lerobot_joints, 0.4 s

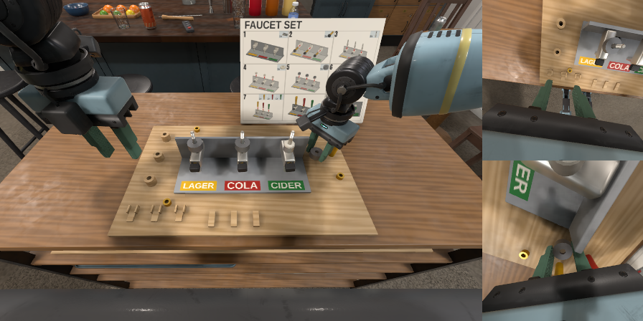R joints 137 34 -125 95 -73 67 105, 536 -209 39, 0 0 -100, 80 60 0, 34. L joints 136 50 -89 120 -71 97 -113, 408 208 192, 0 -1 -100, -7 -100 1, 40. Torso joints 417. Base. Head 0 51. Camera 185 0 438, 63 0 -78, 0 -100 0
{"right_j1.pos": 137.1, "right_j2.pos": 33.9, "right_j3.pos": -125.0, "right_j4.pos": 94.9, "right_j5.pos": -72.7, "right_j6.pos": 66.9, "right_j7.pos": 104.9, "right_grip.pos": 31, "left_j1.pos": 135.8, "left_j2.pos": 50.0, "left_j3.pos": -89.3, "left_j4.pos": 120.1, "left_j5.pos": -70.6, "left_j6.pos": 96.8, "left_j7.pos": -112.7, "left_grip.pos": 36, "t1.pos": 416.7, "forward.pos": 0.0, "left.pos": 0.0, "turn_left.pos": 0.0, "pan.pos": -0.1, "tilt.pos": 51.0}

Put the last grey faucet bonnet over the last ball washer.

{"right_j1.pos": 143.5, "right_j2.pos": 34.7, "right_j3.pos": -120.9, "right_j4.pos": 94.1, "right_j5.pos": -67.9, "right_j6.pos": 75.6, "right_j7.pos": 101.8, "right_grip.pos": 0, "left_j1.pos": 135.7, "left_j2.pos": 50.0, "left_j3.pos": -89.3, "left_j4.pos": 120.0, "left_j5.pos": -70.7, "left_j6.pos": 96.8, "left_j7.pos": -112.7, "left_grip.pos": 36, "t1.pos": 416.8, "forward.pos": 0.0, "left.pos": 0.0, "turn_left.pos": 0.0, "pan.pos": -0.1, "tilt.pos": 51.0}
